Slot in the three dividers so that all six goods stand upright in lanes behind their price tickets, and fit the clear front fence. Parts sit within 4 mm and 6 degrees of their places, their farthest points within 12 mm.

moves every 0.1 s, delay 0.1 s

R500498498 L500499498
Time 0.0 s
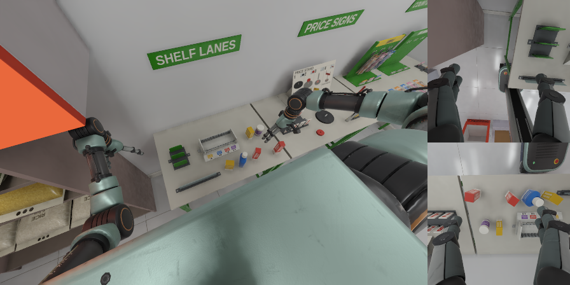C559 R583655354500600500409500458126t500425646i512574647m488574647e623556298 L395655319500600500591500542126t500575645i512426647m488426647e426617249

B501497497
B504489490
B508478479
B512466468
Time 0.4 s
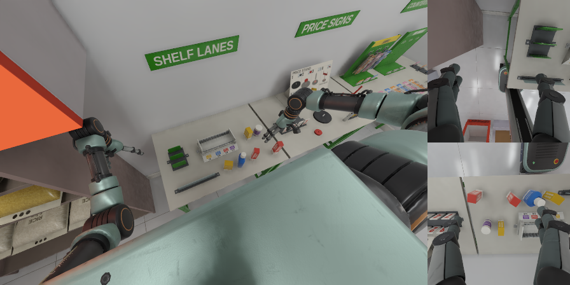C559 R584654355500600500409500458126t500425646i512574647m488574647e623557299 L396655320500600500591500542126t500575645i512426647m488426647e427618249

B515457460
B518447452
L504498502 B519442447
Re499495502 B520438443
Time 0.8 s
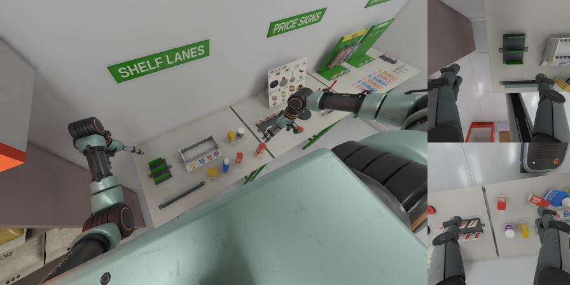C560 R584655354500600500409500458126t500425646i512574647m488574647e624557296 L395655319500600500591500542126t500575645i512426647m488426647e427617249

B521437441
B521437440
B520438441
B518443446
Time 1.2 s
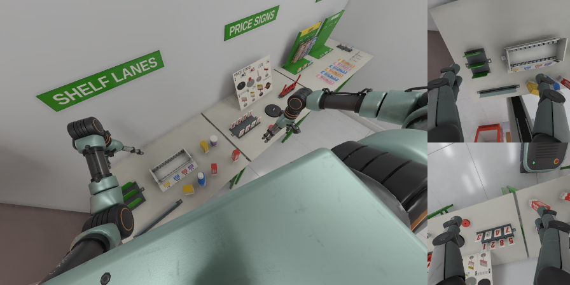C559 R584655354500600500409500458126t500425646i512574647m488574647e623555298 L395654319500600500591500542126t500575645i512426647m488426647e427617249

B516450454
B514458461
B511468470
B507480480
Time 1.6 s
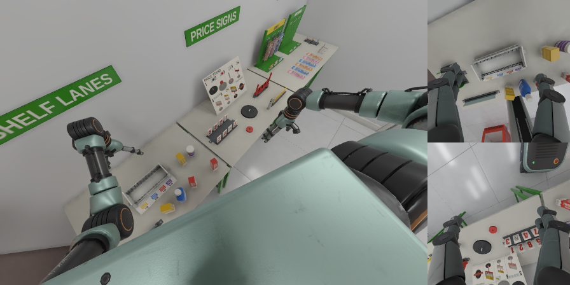C560 R582655353499600499409499458126t500425646i512574647m488574647e619555296 L394654318499600499591501542126t500575645i512426647m488426647e423617245

B504490490
hold
hold
hold
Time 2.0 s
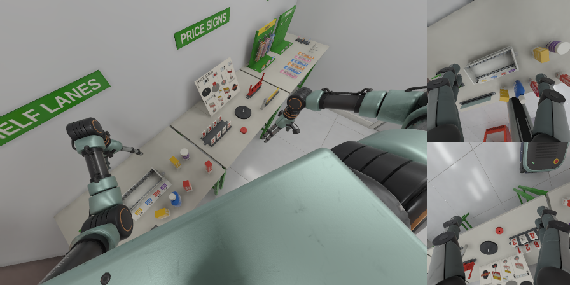C559 R583654354500600500409500458126t500425646i512574647m488574647e623555298 L394654319500600500591500542126t500575645i512426647m488426647e426617249

R503499498
Re500501499
hold
hold
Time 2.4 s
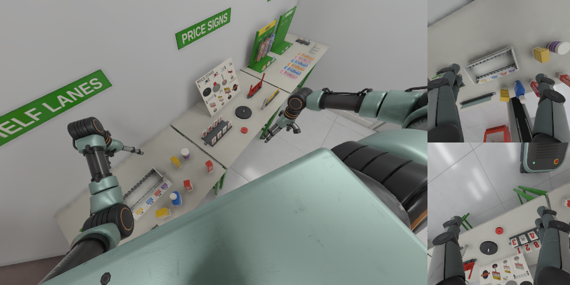C559 R583655354500600500409500458126t500425646i512574647m488574647e623556297 L395654319500600500591500542126t500575645i512426647m488426647e426617249

hold
hold
L496495494501502501500t500493500i500507500m500507500
L494491488502505502500t500488500i500512500m500512500
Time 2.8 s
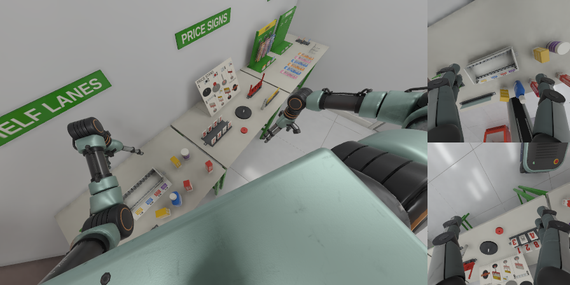C559 R583655354500600500409500458126t500425646i512574647m488574647e623556298 L394654319499600500591500541126t500574646i512427647m488427647e427618249

L488495478503509503500t500488500i500512500m500512500
L482503468503513504500t500490500i500511500m500511500
L476511461503516505500t500493500i500511500m500511500
L474515459503517505500t500495500i500511500m500511500
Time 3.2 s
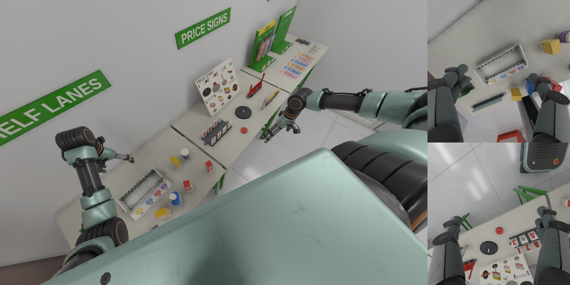C559 R583655354500600500409500458126t500425646i512574647m488574647e623556297 L389654309495600504596504527103t500561646i512441647m488441647e423621240

L474518456503518505500t500495500i500511500m500511500
L474520456502518505500t500494500i500511500m500511500
L475520457501517504500t500493500i500511500m500511500
L475521457500517503500t500492500i500511500m500511500
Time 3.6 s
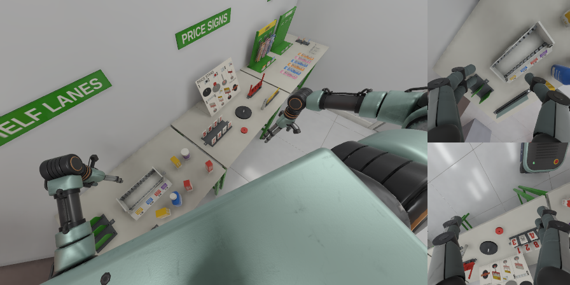C559 R584655354500600500409500458126t500425646i512574647m488574647e623556298 L377663290489599510599511499080t500553646i512456647m488456647e411622212

L475522457499518503500t500491500i500512500m500512500
L475523456498518503500t500491500i500512500m500512500
L475524457498517502500t500491500i500512500m500512500
L475524457498516501500t500491500i500513500m500513500
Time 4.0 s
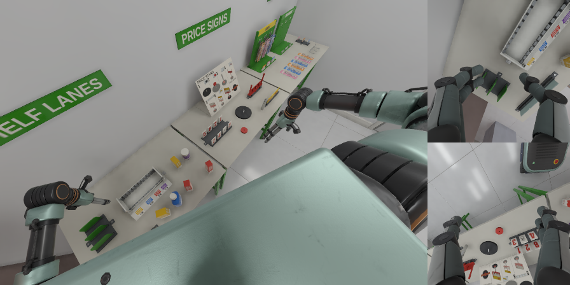C559 R584655354500600500409500458126t500425646i512574647m488574647e623556298 L366673272488599511595515473057t500543646i512469647m488469647e401614191

L475525458497517500500t500489500i500513500m500513500
L477526459496517500500t500488500i500506500m500506500
L477528459496516499500t500487499i500506499m500506499
L478529461496515498500t500487499
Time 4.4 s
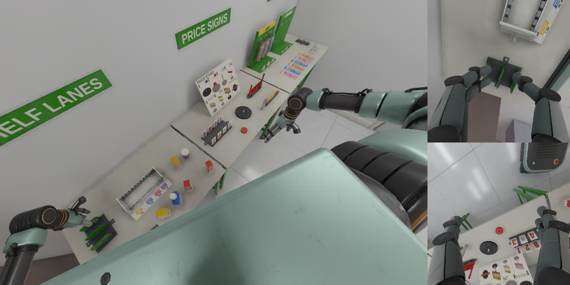C559 R584655354500600500409500458126t500425646i512574647m488574647e623556298 L356684255491599508586512450033t500530646i512480647m488480647e395605181

L481531466496514498500t500497499i500504499m500504499
L485532471496512498500t500491497i500510497m500510497
L491527481498508499500t500495500i500501500m500501500
L495520490499504500500t500497501
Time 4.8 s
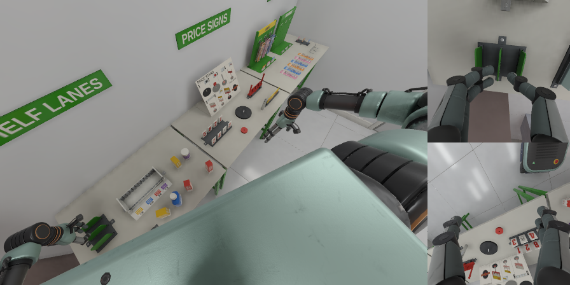C559 R584654354500600500409500458126t500425646i512574647m488574647e623556298 L350697244495600505577507436016t500520644i512487645m488487645e396606182

L499511496t500499502
Lt500494498i500504499m500504499
L501499499500500500500t500499500i500499501m500499501
L501499499
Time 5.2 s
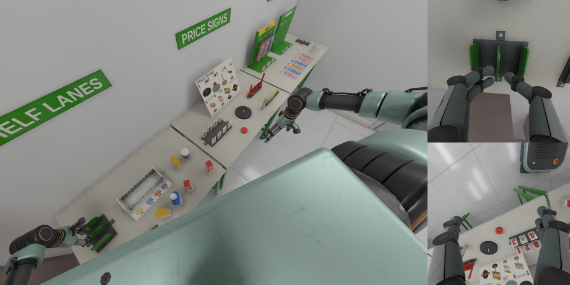C559 R584655354500600500409500458126t500425646i512574647m488574647e623556298 L349700243495600504576507435013t500516644i512486646m488486646e396607183

L500501499
L498506502i500498500m500498500
L496513503t500496500i500505500m500505500
L497520502t500495500
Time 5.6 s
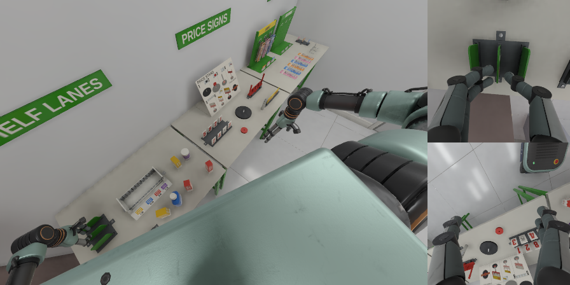C559 R584654354500600500409500458126t500425646i512574647m488574647e623556298 L349702243495600505576507435018t500518645i512483647m488483647e397608185

L499524500
L500522499t500495500i500506500m500506500
L500518499t500495500i500505500m500505500
L500509499t500495500i500506500m500506500
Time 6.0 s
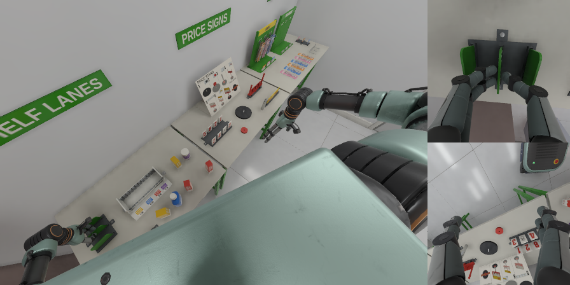C559 R584655354500600500409500458126t500425646i512574647m488574647e623556298 L348712244495600504576506435004t500512645i512490647m488490647e400614193

L500502499t500495500i500506500m500506500
L501500499t500496498i500504498m500504498
L501499499t500486492i500511494m500511494
L500490499t500477486i500517490m500517490
